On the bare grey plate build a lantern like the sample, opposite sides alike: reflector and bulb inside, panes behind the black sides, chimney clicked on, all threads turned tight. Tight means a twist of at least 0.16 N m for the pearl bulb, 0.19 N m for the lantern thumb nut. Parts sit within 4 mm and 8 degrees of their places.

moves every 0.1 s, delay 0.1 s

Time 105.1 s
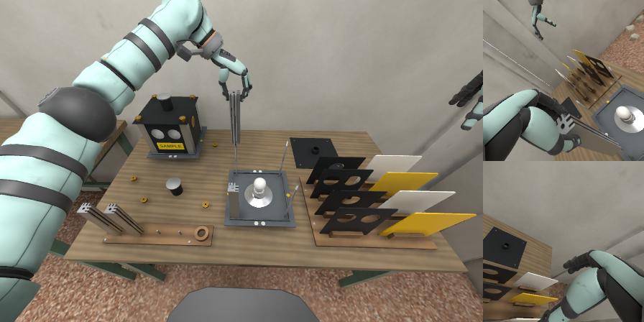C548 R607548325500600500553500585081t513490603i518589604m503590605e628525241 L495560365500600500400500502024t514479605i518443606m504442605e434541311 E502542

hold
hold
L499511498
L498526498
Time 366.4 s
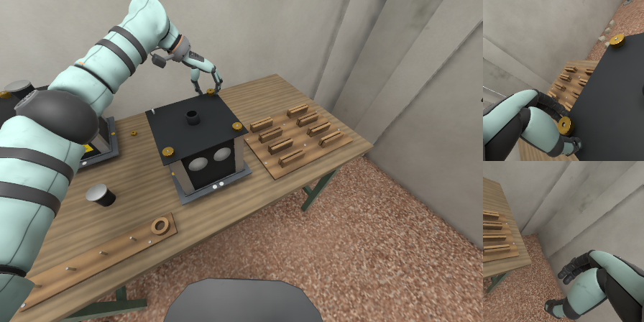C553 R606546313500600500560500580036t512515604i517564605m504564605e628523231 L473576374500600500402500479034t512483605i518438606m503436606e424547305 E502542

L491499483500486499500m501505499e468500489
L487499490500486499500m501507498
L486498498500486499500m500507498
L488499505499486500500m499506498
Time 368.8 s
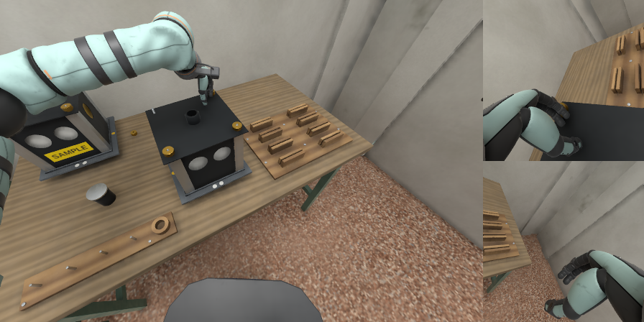C553 R606546313500600500560500580036t512515604i517564605m504564605e628523232 L473576367500600500489500401030t512483605i518440605m504442604e409536300 E502542

L494499510500486500500m500497501
L502499512500486501500i500495501m500497501
L509499512500486501500i500495501
L514499509500486500500
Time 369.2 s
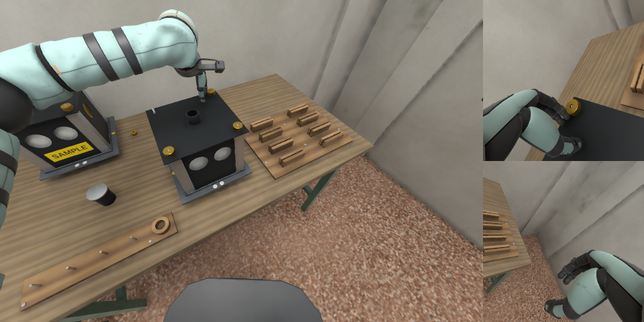C553 R607546313500600500560500580036t512515604i517564605m504564605e629523232 L471577371500600500510500400031t512483605i518439605m504439605e414534301 E502542

L519498505500487500500
L521498503500487500500
L520498502501487500500i501503500
L518498498501487500500
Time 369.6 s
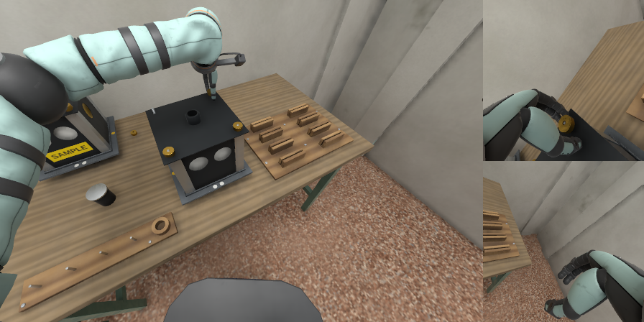C553 R607546313500600500560500580036t512515604i517564605m504564605e629523231 L477577374500600500528500404034t512483605i517435606m503437606e426533304 E502542

L515498492500487500500i500502500m501505499
L509498488500487500500m500507499
L502498486500486500500m500508498
L494498486500486500500m499508498
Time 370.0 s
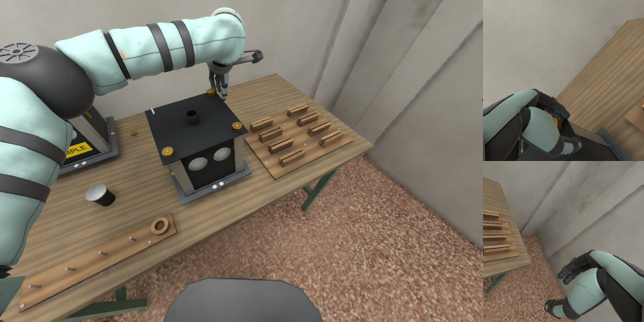C553 R606546313500600500560500580036t512515604i517564605m504564605e628523231 L484577373500600500549500413035t512483605i518438606m504434606e435531305 E502542

L488499487500486500500m498507498e502492498
L485500489500485500500
L485500492499485500500
L486500498499486500500m499497501
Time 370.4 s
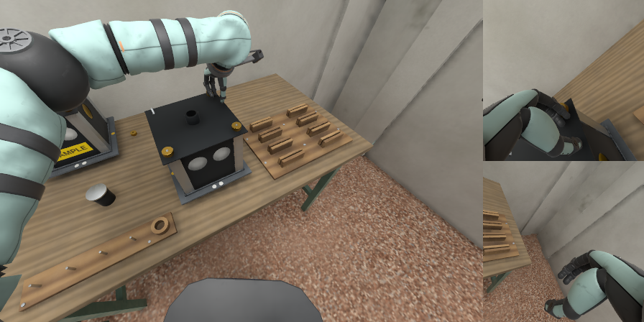C553 R606546313500600500560500580036t512515604i517564605m504564605e628523232 L481576368500600501566501425029t512483605i518440605m504443604e436528305 E502542

L488500504500486500500i500496500m500496501
L491499510500486500500i500495500
L496499515499487500500i500494501
L501499517500487500500i501495500
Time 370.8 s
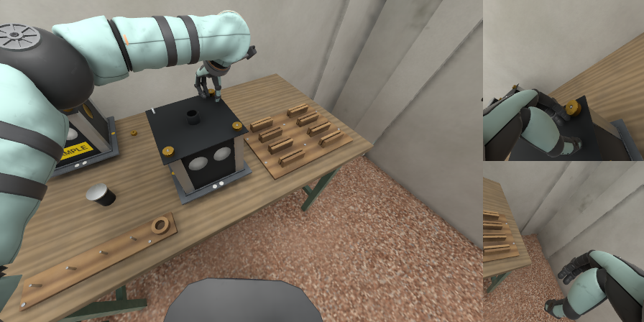C553 R606546313500600500560500580036t512515604i517564605m504564605e628523232 L476577370500600500580501441030t512483605i517441605m503439605e439527305 E502542

L504499515501488500500i501497500
L499500508i501500500
L494500502i500501500
L493498499500500499500i500502500
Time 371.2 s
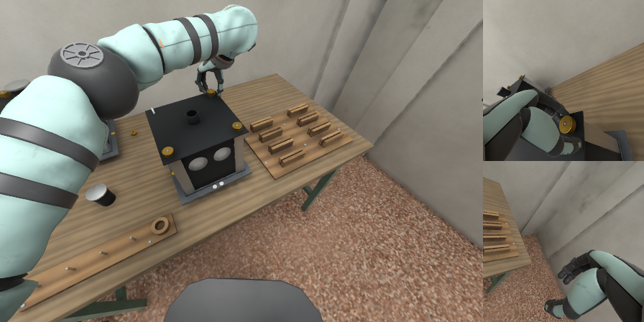C553 R606546313500600500560500580036t512515604i517564605m504564605e628523231 L476577376499600500589501454033t512483605i518436605m504439605e451531305 E502542

hold
hold
Li500501500
hold
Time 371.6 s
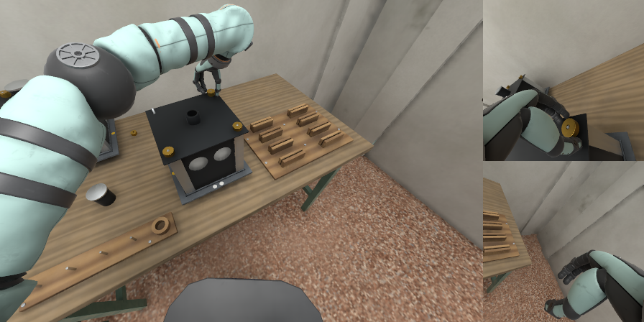C553 R606546313500600500560500580036t512515604i517564605m504564605e628523231 L475577376500600500589500454032t512483605i518438605m504439605e451531305 E502542

Lt500498500i500501500
Lt500494500i500505500m500504500
hold
Lt500494500i500505500m500504500
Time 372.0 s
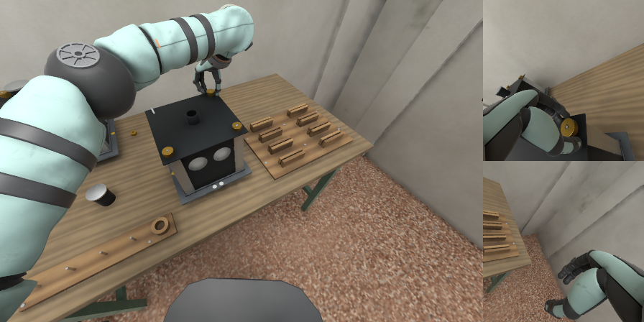C553 R606546313500600500560500580036t512515604i517564605m504564605e628523231 L475577376500600500589500454029t513481605i518439605m504439605e450531305 E502542

Lt500495500i500505500m500504500
Lt500500499i500505500m500504500
Li500503500m500504500
Li500500499m500504500
